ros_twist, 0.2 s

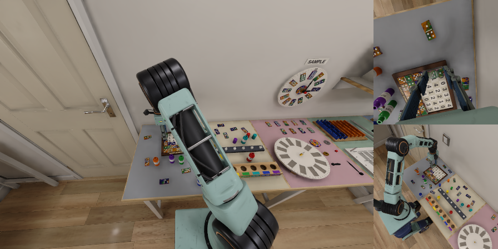R 535 245 892, 0 -2 -100, 100 7 0, 47. Base. Head -3 45. Camera 1 131 1500, 71 -4 -71, -5 -100 0

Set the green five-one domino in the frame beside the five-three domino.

twist: {linear: {x: -0.001, y: 0.000, z: -0.012}, angular: {x: 0.00, y: 0.00, z: 0.04}}
gripper: {position: 0.045}
cmd_vel: {linear: {x: 0.000, y: 0.000}, angular: {z: 0.00}}
head: {pan: 0.00, tilt: 0.00}
